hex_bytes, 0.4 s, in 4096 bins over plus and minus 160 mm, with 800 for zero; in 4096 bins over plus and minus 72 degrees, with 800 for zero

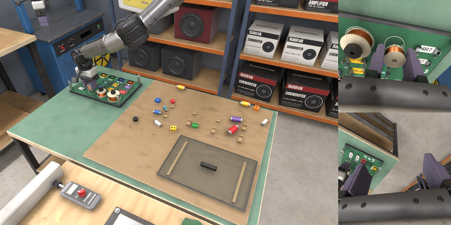R -656 447 1255, 0 100 0, -32 1 95, 94. L -409 688 1005, 0 100 0, -91 0 42, 35. Base. Camera 744, 0 66 75, 100 0 0

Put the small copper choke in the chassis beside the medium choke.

8008008008008008000008007FF859800800800FFF800800800
